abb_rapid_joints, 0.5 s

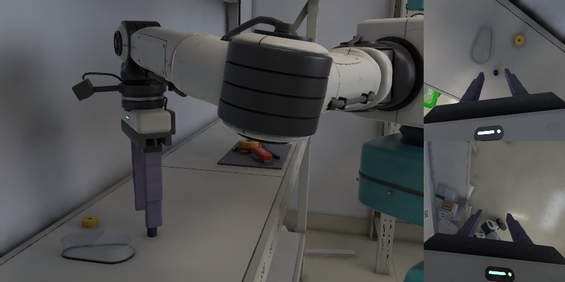R joints -1 108 9 117 -71 89 -103, 344 -409 97, 0 0 -100, -75 -66 0, 71. L joints 86 118 -78 124 -83 97 -95, 221 510 46, 0 0 -100, 98 -19 0, 60. Torso joints 218. Base. Camera -338 762 303, 81 -54 -23, -56 -83 0
T_ROB_R: MoveAbsJ [-1.0,107.8,9.4,117.1,-70.5,89.2,-102.5], vmax, fine, tool0;
T_ROB_R: g_MoveTo 71.4;
T_ROB_L: MoveAbsJ [86.3,117.8,-77.7,123.8,-83.4,96.5,-94.6], vmax, fine, tool0;
T_ROB_L: g_MoveTo 60.4;
Set_torso [218.4];
Set_base [0.0,0.0,0.0];

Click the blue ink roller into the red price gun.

T_ROB_L: MoveAbsJ [85.4,117.6,-80.0,125.2,-84.8,93.6,-93.3], vmax, fine, tool0;
T_ROB_L: g_MoveTo 40.4;
